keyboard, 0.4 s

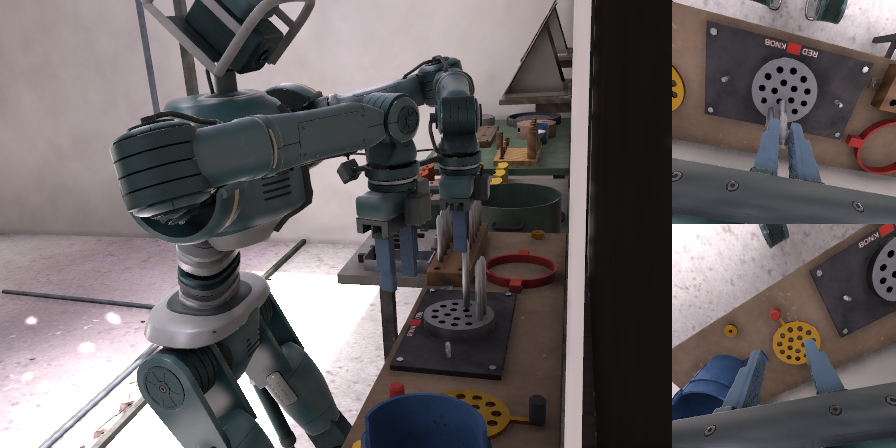R 56 340 832, 1 100 0, 59 0 81, 44. L 175 378 1040, 0 100 2, 32 -2 95, 11. Base. Camera 540, -3 30 95, 100 8 0

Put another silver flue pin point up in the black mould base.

L> a3 f5 s29 x11
